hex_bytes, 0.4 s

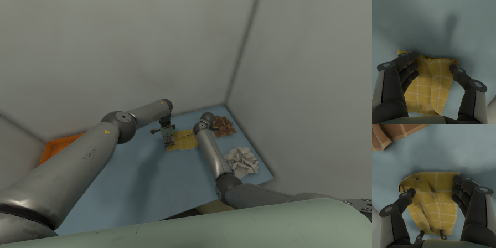R 101 763 483, -4 99 15, 14 16 -98, 77, tips 0 -49 145, 23 46 147, 0 45 147, -23 47 147. L -116 768 478, 1 100 -2, -24 2 97, 64, tips 0 42 145, 23 -40 147, 0 -40 147, -23 -40 147. Base. Head -7 52. Camera 1590, 0 79 62, 100 0 0

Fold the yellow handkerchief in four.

7FE7FA85963380D8146F78008197FA8007F38008008008008007F48008008008008008008007D8800800800800800800800800800800800800800800800800800
